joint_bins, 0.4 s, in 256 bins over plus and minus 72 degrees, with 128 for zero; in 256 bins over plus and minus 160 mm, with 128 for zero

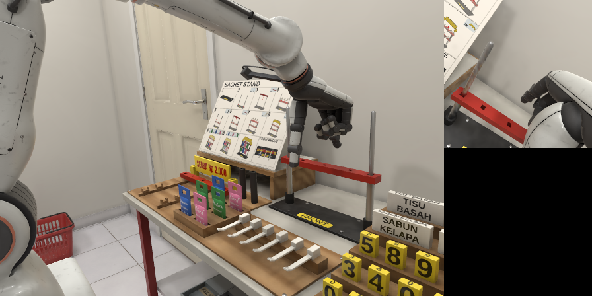R joints 7 11 100 3 32 -23, 716 -40 182, 8 1 -100, 100 -1 8, 99, tips 22 -15 175, 22 148 176, 9 62 109, -14 57 93, -30 55 84. Torso joints 382. Base. Camera 89 -515 376, 57 79 -22, 80 -60 -7

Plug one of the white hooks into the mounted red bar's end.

127 126 130 120 129 138 144 128 142 130 128 114 130 128 128 128 128 128 128 128 128 128 128 128 128 128
